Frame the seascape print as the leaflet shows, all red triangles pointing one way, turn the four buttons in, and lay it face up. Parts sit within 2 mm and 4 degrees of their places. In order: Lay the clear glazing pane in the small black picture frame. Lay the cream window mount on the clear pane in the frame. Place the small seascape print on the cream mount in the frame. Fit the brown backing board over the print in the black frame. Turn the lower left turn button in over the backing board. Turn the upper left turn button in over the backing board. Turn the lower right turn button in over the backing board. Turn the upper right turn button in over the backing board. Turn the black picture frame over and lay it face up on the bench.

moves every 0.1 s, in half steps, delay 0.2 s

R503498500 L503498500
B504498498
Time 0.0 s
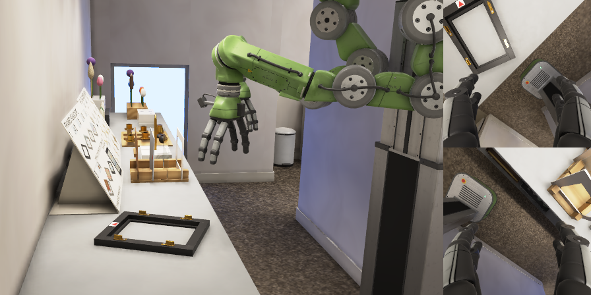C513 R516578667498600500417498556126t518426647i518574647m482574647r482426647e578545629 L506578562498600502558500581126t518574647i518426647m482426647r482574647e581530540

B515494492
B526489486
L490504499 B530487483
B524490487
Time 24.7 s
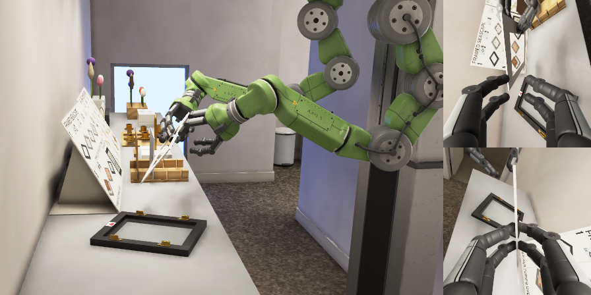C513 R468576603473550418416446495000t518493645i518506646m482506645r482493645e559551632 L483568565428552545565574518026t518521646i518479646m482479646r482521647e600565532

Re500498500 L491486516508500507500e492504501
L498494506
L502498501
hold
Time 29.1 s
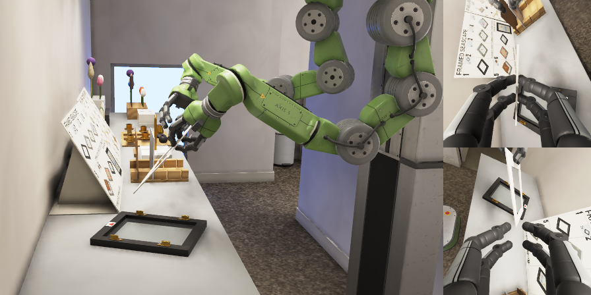C513 R466572625478569431411457485018t518483646i518517647m482517647r482484647e549544638 L477574561445565553575566497000t518506645i518493646m482494646r482506646e583562532

R450510615550506482500 L518544404472502529500
R451508617549506484500 L514538430477502523500
R451506617547508485500 L510532458484502515500
R455506609545510489500 L505518483491500508500
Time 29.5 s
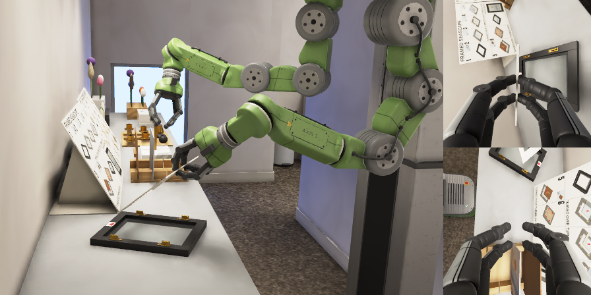C513 R455576651489591460405478476018t518483646i518517647m482517647r482484647e531534646 L481584538431559543556580480000t518506645i518493646m482494646r482506646e596568531

R460508595540508490500 L502506494
R472510568531506492500
R484510539521506497500
R493508517513504501500
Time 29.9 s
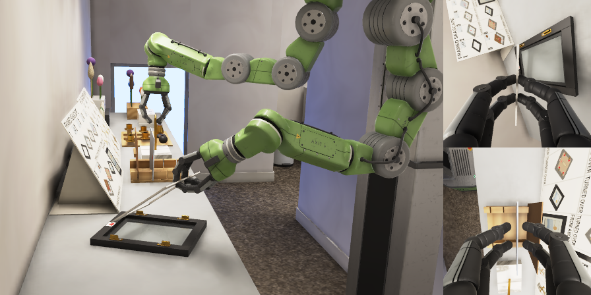C513 R445578676498599490403496478018t518483646i518517647m482517647r482484647e516529652 L482589533428557538550582473000t518506645i518493646m482494646r482506646e599569532

R498504506
R502500501
L501498498
hold
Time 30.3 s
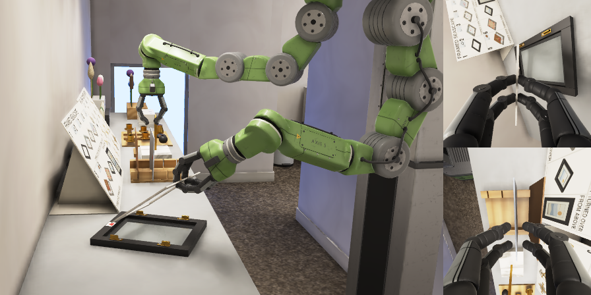C513 R442580682500600499402500480018t518483646i518517647m482517647r482484647e513529653 L482589533428557538551582473000t518506645i518493646m482494646r482506646e599569532

hold
hold
hold
hold
R503496497
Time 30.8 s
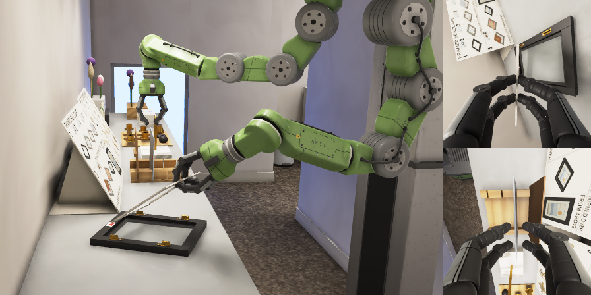C513 R442580682500600500402500480018t518483646i518517647m482517647r482484647e513529653 L482589532428557538551582473000t518506645i518493646m482494646r482506646e599569532

hold
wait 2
L493518499e494490498
L486536498500502500500e487494497
L491544498
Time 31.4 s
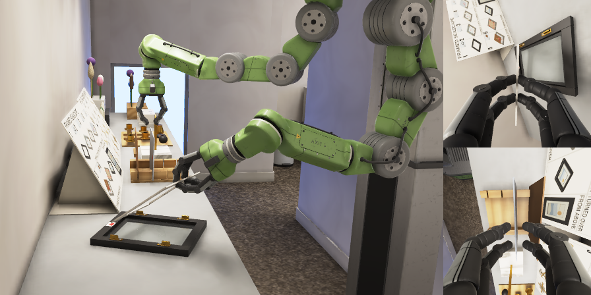C513 R442580682500600500402500480018t518483646i518517647m482517647r482484647e513529653 L482589533428557538551582473000t518506645i518493646m482494646r482506646e599569532

L500542497
L503534500500498500500
R504500498 L503530505500494500500
R504516498 L504518517500488500500
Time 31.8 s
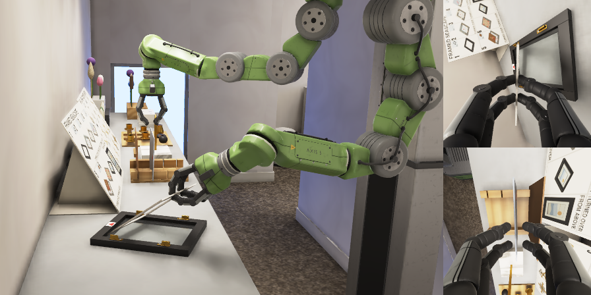C513 R442580682500600500402500480018t518483646i518517647m482517647r482484647e513528653 L479598532428558539550582472000t518506645i518493646m482494646r482506646e598569532

R504534498 L503508527500482500500
R503540500 L501502533500476500500
R501540498 L498500536500476500500
R501536498 L497498534502476501500
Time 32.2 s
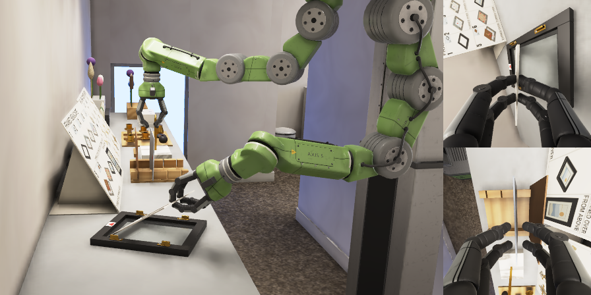C513 R443584682500600500402500480018t518483646i518517647m482517647r482484647e514530653 L479602536425558533553582477000t518506645i518494646m482494646r482506646e601569533

R503530497 L496498531502478501500
R503516497 L493498523500486500500
L492498512500492500500
hold
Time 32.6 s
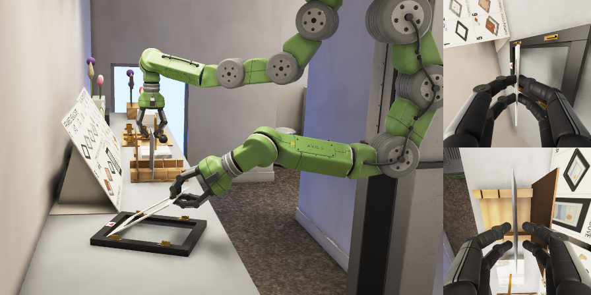C513 R442592682500600500402500480018t518483646i518517647m482517647r482484647e514534652 L478602543420557519556582487000t518506646i518494646m482494646r482506646e605569532

L500500500
hold
Rt500505500i500495500m500495500r500505500 Lt500488494i500518491m500518491r500482491
Lt500501500i500501500m500501500r500499500
Rt500505500i500494500m500494500r500505500 Li500499500m500499500r500501500
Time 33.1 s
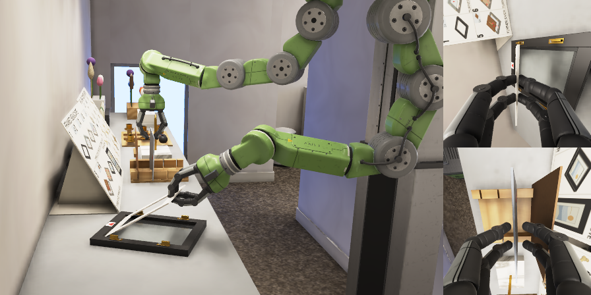C513 R443593682500600500402500480018t518483646i518517647m482517647r482484647e514534652 L477602545420557516556582489000t518506646i518494646m482494645r482506646e604569532

Rt500505500i500494500m500494500r500505500 Lt500501500i500499500m500499500r500501500
Rt500505500i500494500m500494500r500505500 Lt500501499i500498499m500498499r500501499
Rt500505500i500494500m500494500r500505500 L501498498t500502499i500498499r500502499
Rt500502500i500498500m500495500r500505500 Lt500509500i500490500m500491500r500510500
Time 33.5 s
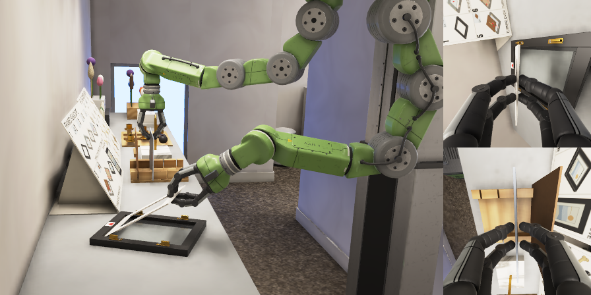C513 R442593682500600500402500480005t518489646i518510647m482511647r482489647e514534652 L477602545420558516556582489001t518509646i518492646m482492646r482509647e604569532

Rt500509496i500486493m500486493r500514493 Lt500509501m500491501
Rt500518490i500473484m500474484r500526484 Li500493501m500492501
R503498500t500524484i500465475m500465474r500535475 Li500497501
Rt500523485i500466476m500466476
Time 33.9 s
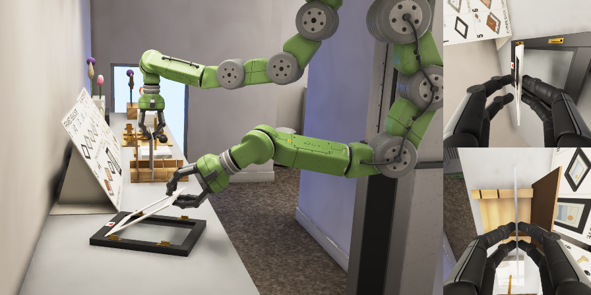C513 R442593682500600500402500480000t518492647i518507647m482507648r482492647e514534652 L476602545420558516556582489016t518516646i518484646m482485646r482516646e604569532

Rt500522486r500533477
Ri500467477m500467477
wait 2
R503486497 L507514498496500489500
R504476498 L513528498494500476500
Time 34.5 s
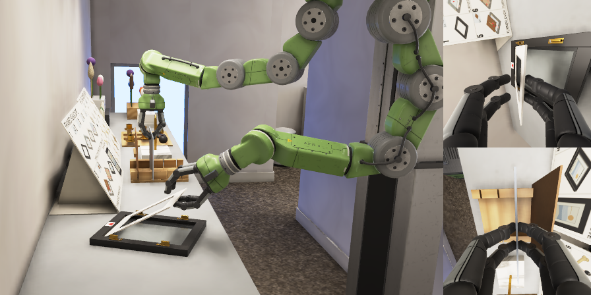C513 R442593682500600500402500480000t518494645i518506646m482506646r482494646e514534652 L476602545420558516556582489021t518519646i518481647m482481646r482519646e604569532

R503472500 L514538496494500471500
R503472500 L514544496495500469500
R501470498 L514546496494500471500
R503470497 L511542496494500473500
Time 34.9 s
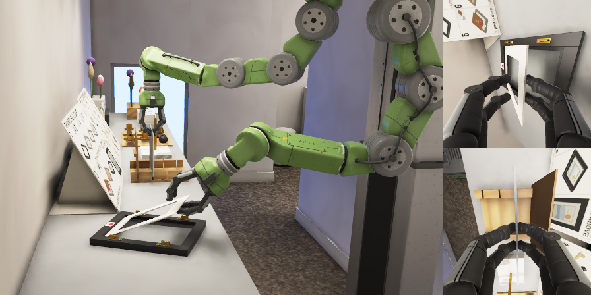C513 R443590682500600500402500480000t518494645i518506646m482506646r482494646e514533652 L478608544429569514567573486021t518519646i518481647m482481646r482519646e600568532

R502466494497508497500 L511536496496500478500
R502462491491516495500 L510526498497500482500
R502460483485526492500 L511516496498500487500
R502466470481536489500 L515504495497500492500
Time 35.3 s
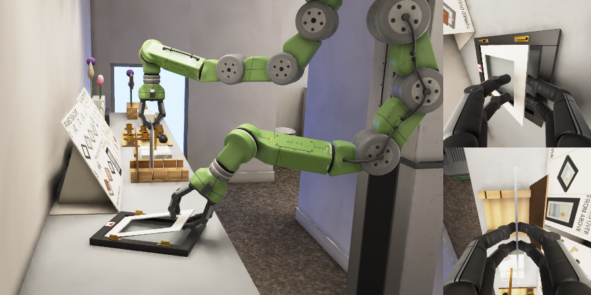C513 R442583681500600499402500482000t518494645i518506646m482506646r482494646e513529653 L481618544444582511580557484021t518519646i518481647m482481646r482519646e594567533

R501472450475546480500e472448510 L520494496498500493500
R501480435470554474500e465456509 L520484496498502496500t500502500i500498500m500498500r500502500
R502490422470562468500e467464508 L518470497496506502500e513498501
R504500413469566462500e470476503 L518454500490512505500t500502500i500498500e520502499
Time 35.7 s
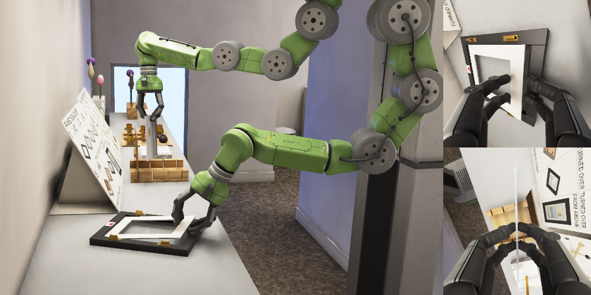C513 R442577675507598484401509508000t518494645i518506646m482506646r482494646e509519655 L484620543450586510584551483021t518519646i518481647m482481646r482519646e593567533

R507504407472568457500e473488498 L518444516477522511500e524500500
R509506404476568452500e480500493 L516438533462534520500e527498497
R513512400478566449500e488514487 L515436556445544524500e522500496
R516514400481566446500e499526480 L512432571432550526500e508500497
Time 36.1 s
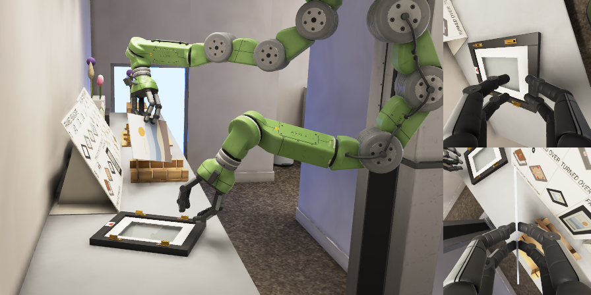C513 R443576656519588456421540547000t518494645i518506646m482506646r482494646e503513655 L487611544448585507580552470025t518521646i518479647m482479646r482521647e597566532

R517514395485564444500e508538475 L510432580424554524500e494500500
R519516397486562443500e521552470 L508438582421556521500e483500507
R520518404488556444500e526558470 L505442582418556521500e480502514
R521518412489550448500e528556471 L504448581416554520500e479504518
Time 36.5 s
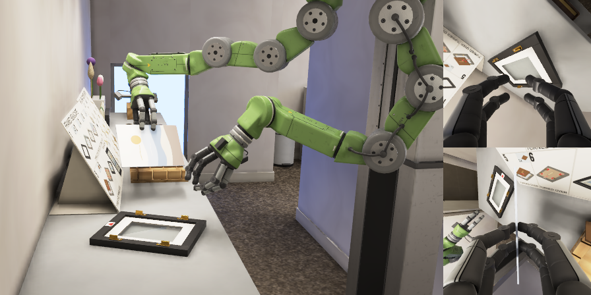C513 R445579634524572435473570566000t518494645i518506646m482506646r482494646e502518651 L489596558433573490552536422026t518521646i518479647m482479646r482521647e600566532

R516516427490540457500e523544477 L501452578415552521500e487500512
R513514442491530465500 L499458574415550521500e486502519
R511510460492520472500 L496464568416546523500e489506519
R508508473495512482500e498502496 L490472560421540524500e491510516
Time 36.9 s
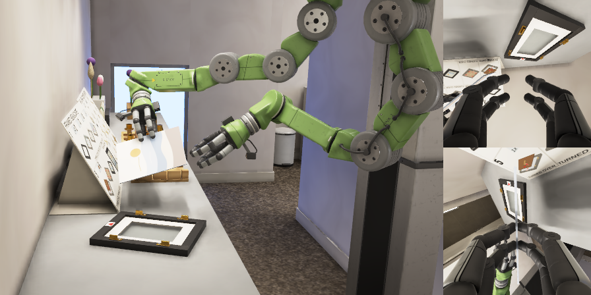C513 R449582614522557421526575561000t518494645i518506646m482506646r482494646e508530645 L489584576417552480512482402026t518521646i518479647m482479646r482521647e596566535

R503502487497506492500e497500497 L486480546431532522500e495504509
L485490532445522518500
L486498519463514512500
R504498498 L489504509475508507500
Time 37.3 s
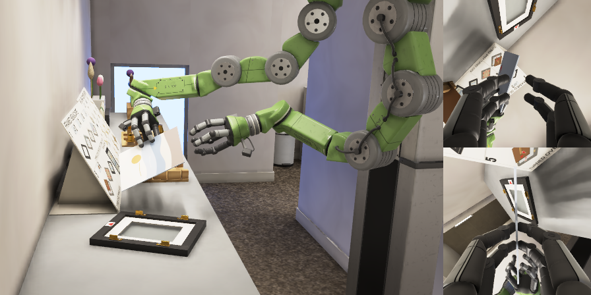C513 R450584608521551416543572555000t518494645i518506646m482506646r482494646e509531643 L486577589405526484493430429026t518521646i518479647m482479646r482521647e594567539

L493502502486504504500
hold
L501500498499500502500
hold
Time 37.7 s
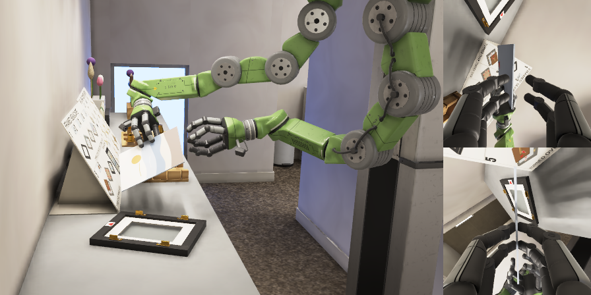C513 R450584608521551416543572554000t518494645i518506646m482506646r482494646e509532643 L483577593402517486493416446026t518521646i518479647m482479646r482521647e592568541

hold
hold
L494500498502506489500t500495500i500505500m500505500r500495500
L486504495504512477500
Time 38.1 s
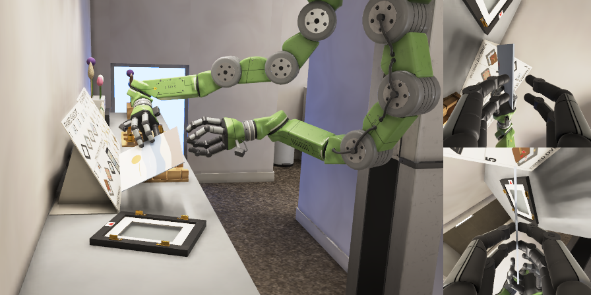C513 R450584608521551416543572554000t518494645i518506646m482506646r482494646e509531643 L483577593402516486494415447026t518521646i518479647m482479646r482521647e592568541

L478506494506518468500t500498500i500502500m500502500r500498500
L473506498508522464500t500495498i500509497m500508497r500492497
L472508499506520468500t500499500i500501500m500501500r500499500
L474508499504514477500t500496499i500507498m500506498r500494498
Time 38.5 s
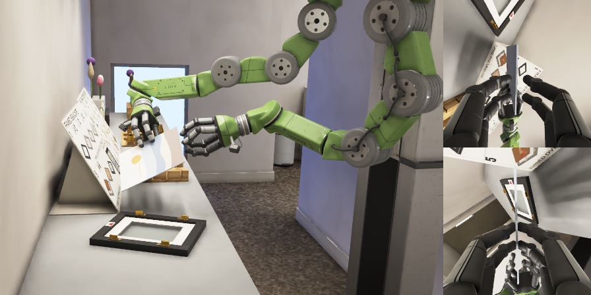C513 R450584608521551416543572554000t518494645i518506646m482506646r482494646e509531643 L479579592406534496473420446018t518517646i518483647m482483646r482517646e592566540

L487506499502508486500t500501501i500500501m500499501r500501501
Lt500497501i500503501m500502501r500497501
L501498498t500497501i500502501m500502501
Lt500496501i500504501m500503501r500496501
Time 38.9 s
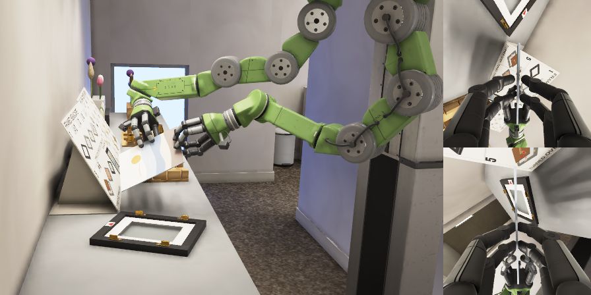C513 R450584608521551416543572554000t518494645i518506646m482506646r482494646e509531643 L475581593412548506457427447010t518514646i518488646m482487645r482513646e589563541

Lt500495500i500505500m500504500r500495500
Lt500494500i500505500m500505500r500495500
Lt500494500i500505500m500505500r500497500
Lt500500499i500501499m500505500r500500499
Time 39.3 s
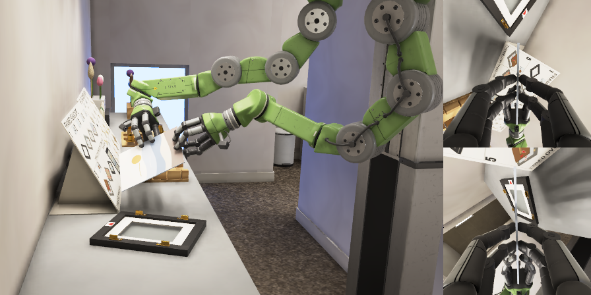C513 R450584608521551416543572555000t518494645i518506646m482506646r482494646e509532643 L475581593412548506457427447001t518509647i518492647m482490647r482509647e589563541

Lt500490495i500515492m500512494r500486493
Lt500480489i500528483m500524485r500473484
Lt500473484i500536476m500533477r500464476
L504498498m500532478r500465477
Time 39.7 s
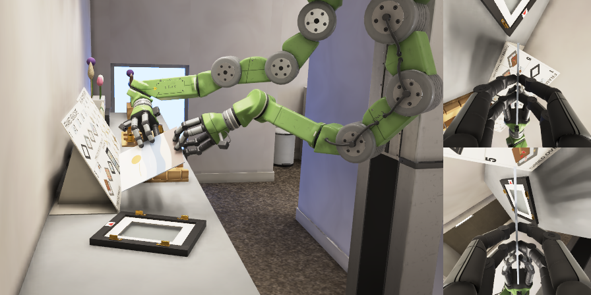C513 R450584608521551416543572555000t518494645i518506646m482506646r482494646e509532643 L474581593412548505457427447000t518507647i518493646m482494646r482507646e589563541

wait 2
Rt500511494i500482491m500481490r500518490
Rt501500500i500499500m500499500r500501500
Rt500499500i500501500m500501500r500499500
Rt500499500i500501500m500501500r500499500
Rt500499499i500501499m500501499r500499499
Rt500498499i500502499m500502499r500498499
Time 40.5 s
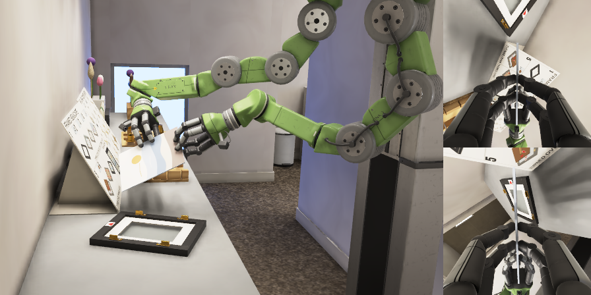C513 R450584608521551416543572554001t519491646i518508647m482508647r482491647e509531643 L475581593413548505457427447000t518506646i518494646m482494646r482506646e588563541

Rt500492500i500509500m500509500r500492500
Rt500493501m500509500
Rm500506500
Ri500502500
R503498500
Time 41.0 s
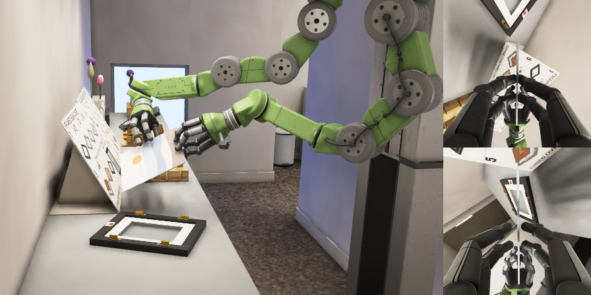C513 R450584608521551416543572554016t519484646i518516646m482516646r482484646e509531643 L475581593413548505457427447000t518506646i518494646m482494646r482506646e589563541

hold
R499490510
R496478529e488486516 Le499498502
R492472543503496505500e486480519 L502498491506496502500e499496502
R489474546507490517500 L503496479516488500500m500532477r500467478
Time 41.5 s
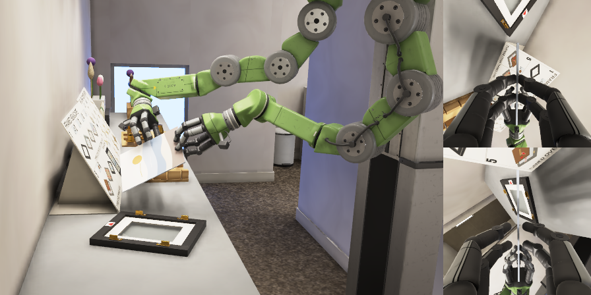C513 R449583610521551416543572554017t519483646i518517646m482517646r482483646e509531644 L475581593413548505457427447000t518506646i518494646m482494646r482506646e589563541

R483476549515482529500 L498492466530478499500
R477480554521472540500 L490484457541464501500
R467484565527460551500 L481478449556452503500
R461490575534448559500 L472472444568444504500
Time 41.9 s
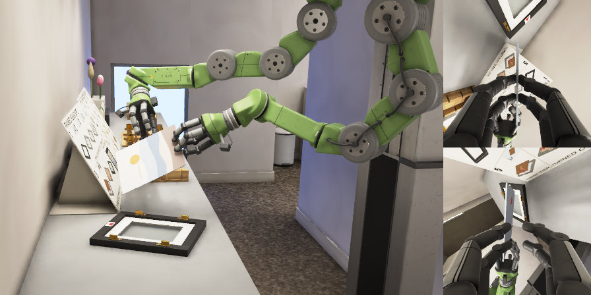C513 R445578621521560423525573563017t519483646i518517646m482517646r482483646e506527648 L474580588412548502464437431000t518506646i518494646m482494646r482507646e590563540

R459492581537440559500 L471470442577440506500
R462494583538434557500 L470470440583438509500
R467494583539428553500 L475474438587440510500
R474494581540424548500 L480478435591444511500
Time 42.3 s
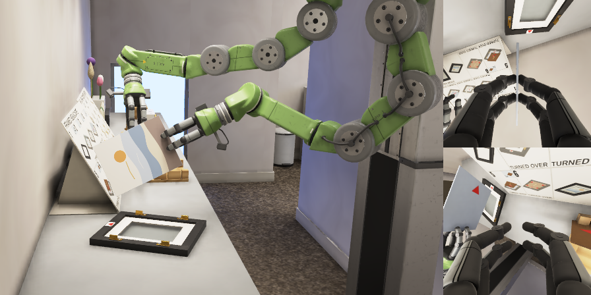C513 R436577639517584448468555577017t519483646i518517646m482517646r482483646e501523649 L468574575412547489502482402000t518506646i518494646m482494646r482507646e587563541

R481492579540420543500e500510494 L490484430593450509500e498510487
R491494580539418534500 L499496422596458509500
R498496578539418526500 L512508420592468504500
R506498572538420517500 L524520420586482496500
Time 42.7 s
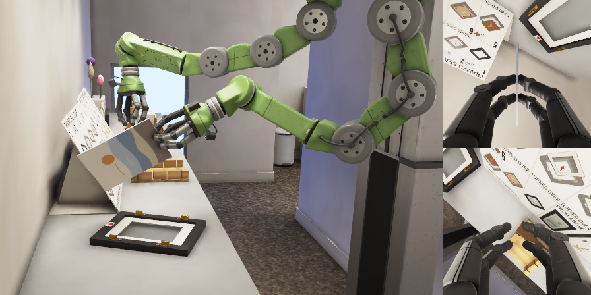C513 R430577658506598480416516552017t519483646i518517646m482517646r482483646e500525649 L463571561414549488539548421000t518506646i518494646m482494646r482507646e585563539

R511502557535428509500 L532528427576494492500
R511508542529440504500 L537534434560504489500
R509512526521454500500 L541538438543514487500
R508514512517470499500 L546544439530524487500
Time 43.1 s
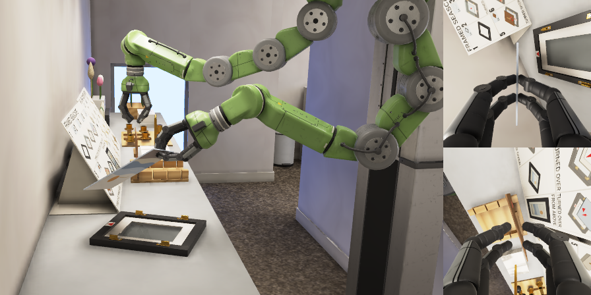C513 R430577674498600507400498500017t519483646i518517646m482517646r482483646e503532648 L469576545416554510549581468000t518506646i518494646m482494646r482507646e594564533

R505510504511484499500 L542544449518528489500
L532538464507526495500
R501498498502498501500 L520526477501518498500
L512514489
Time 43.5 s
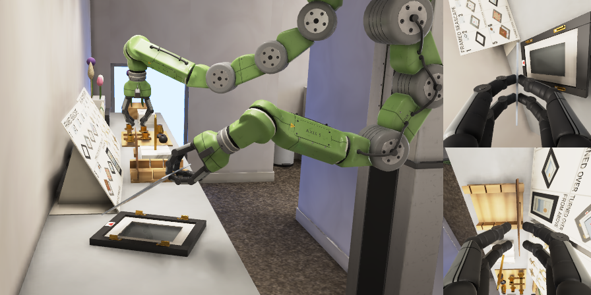C513 R431580677497599517402500481017t519483646i518517646m482517646r482483646e505537646 L478586534425557534551582475000t518506646i518494646m482494646r482507646e598565532

R504498498 L507504495500504500500
hold
hold
hold
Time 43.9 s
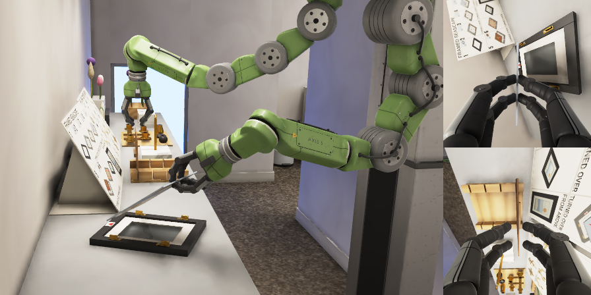C513 R431580677496598517402500480017t519483646i518517646m482517646r482483646e505537646 L479589532428557539550582472000t518506646i518494646m482494646r482507646e597565532

L500520500501500498500
L500542500501502498500
L502548501
L502542501
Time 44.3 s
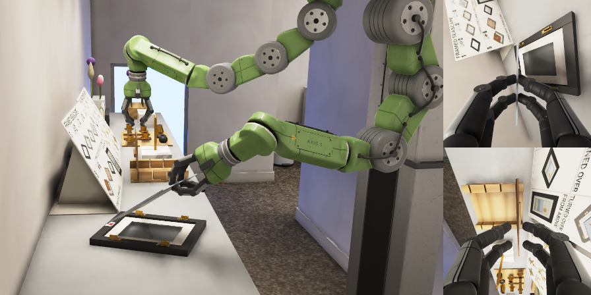C513 R431580677496598517402500480017t519483646i518517646m482517646r482483646e505537646 L479592532429558540550582472000t518506646i518494646m482494646r482507646e597565532

L503536503499498502500
R504500498 L505528504500494500500
R504516501 L504516514500488500500
R504534501 L502508525500480500500
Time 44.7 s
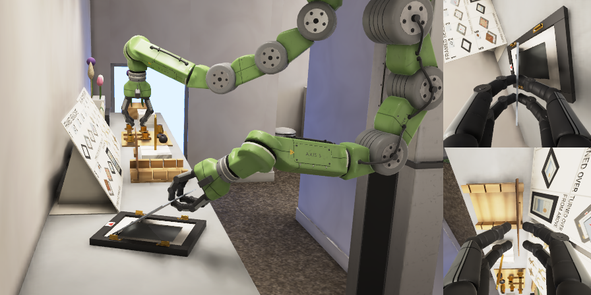C513 R431580677496598517402500480017t519483646i518517646m482517646r482483646e505537646 L479601532428558539550582472000t518506646i518494646m482494645r482507646e597567532

R504542501 L502502534500476500500
R503542500 L500498537500476500500
R503538497 L498498536500476500500
R503530497 L496498531500478500500
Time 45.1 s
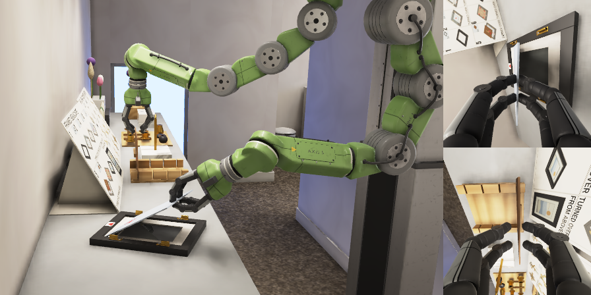C513 R431588677496598517402500480017t519483646i518517646m482517646r482483646e506539646 L479603538423558528554582480000t518506646i518494646m482494645r482507646e603567533

R503516497 L494498522502486501500
L492500512502494501500t500475484m500532478r500467479
hold
hold
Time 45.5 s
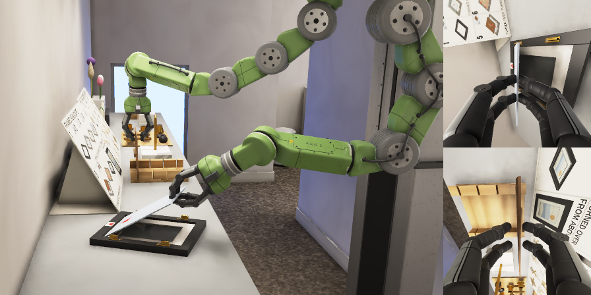C513 R431593677496598517402500480017t519483646i518517646m482517646r482483646e507541646 L477602544420557518556582488000t518506646i518494646m482494645r482507646e605566532

L501498498500500500500
Rt500504500i500495500m500496500r500505500 Lt500487493i500519490m500518491r500482491
Lt500501500i500501500m500501500r500499500
Rt500504500m500496500r500505500 Li500499500m500499500r500501500
Rt500504500i500495500m500496500r500505500 Lt500501500i500499500m500499500r500501500
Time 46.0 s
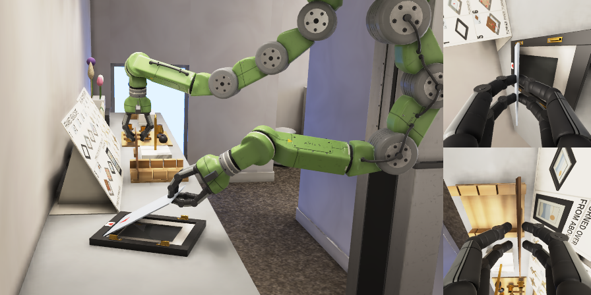C513 R431593677496598517402500480013t519485646i518515646m482516646r482485647e507541646 L477602544420557518556582488000t518507647i518494646m482494646r482507646e604567532

Rt500504500i500495500m500496500r500505500 Lt500501499i500498499m500499499r500501499
Rt500504500i500495500m500496500r500505500 Lt500502499i500498499m500498499r500502499
Rt500504500i500495500m500495500r500505500 Lt500509500i500491500m500490500r500508500
Rt500504500i500499500m500495500r500501500 Lt500510500i500490500m500489501r500510500
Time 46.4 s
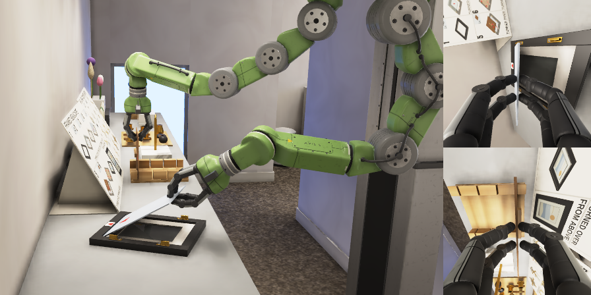C513 R431593677496598517402500480003t519490646i518509647m482511646r482491647e507541646 L477602544420557518556582488002t518509647i518491646m482492646r482510646e604567532

Rt500499500i500500499m500498500 Lt500507500m500492501
Rt500509496i500485493m500487494r500515493 Li500496500r500504500
Rt500518490i500472484m500475485r500528484
Rt500525485i500465477m500466477r500536476
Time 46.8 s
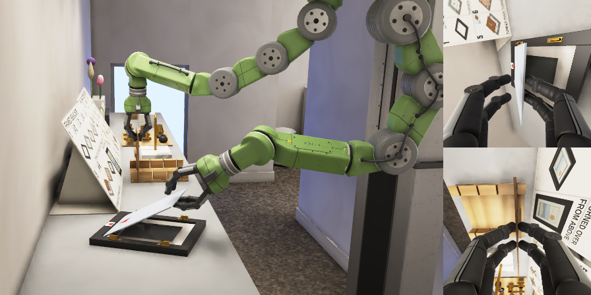C513 R431593677496598517402500480001t519492647i518509647m482508647r482492647e507541646 L477602544420557518556582488021t518519646i518482646m482482646r482519646e604567532

Rr500535476
Rt500523486
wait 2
R503486500 L507512498498500487500
R503474500 L514526496494500476500
R503470500 L514534496494500471500
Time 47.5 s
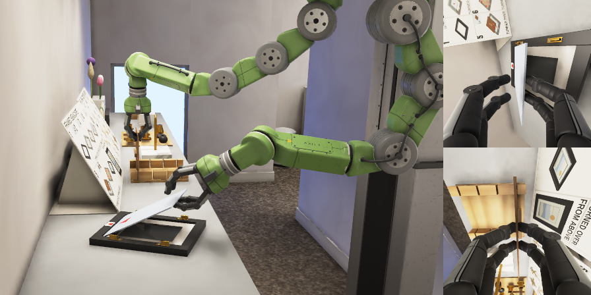C513 R431593677496598517402500480000t519494646i518507646m482507646r482494646e507541646 L477603544421558518557581488022t518519646i518481646m482482646r482520646e604567532

R503470497 L514542496492500469500
R503468497 L514546496492500469500
R504470498500498500500 L512546495494500473500
R505470497497490500500 L511538496496500478500r500499500
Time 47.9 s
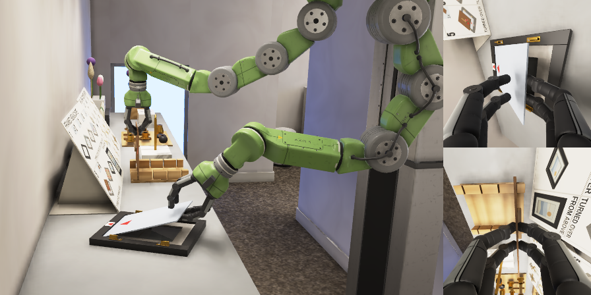C513 R431587677496598517402500480000t519494646i518507646m482507646r482494646e507540646 L480612544435575514573566484022t518519646i518481646m482481646r482520646e599566532

R508472491496482502500 L510528498496500483500
R517472480495468506500 L513514498498500487500
R528472468494456510500 L517504496498500490500
R538470454493444517500 L519494493
